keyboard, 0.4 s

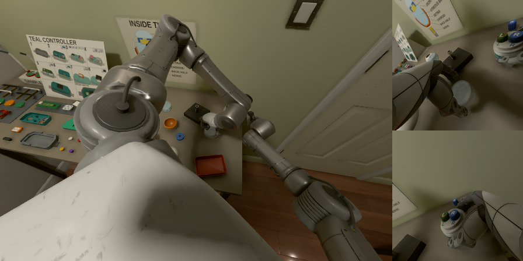R 196 598 565, -75 47 46, 52 0 85, 65, tips 11 6 134, 26 87 135, 7 89 136, -11 47 60. L 74 594 430, 0 100 0, 63 0 -77, 72, tips 11 -7 134, 26 -95 135, 7 -95 135, -11 -44 70. Base. Head 50 54. Camera 625, 0 81 58, 100 0 0

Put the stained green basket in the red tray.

R> x15 L> d6 r56 w8 e11 x1 thumb 0 -2 0 index 0 2 0 middle 0 1 0 ring 0 1 1
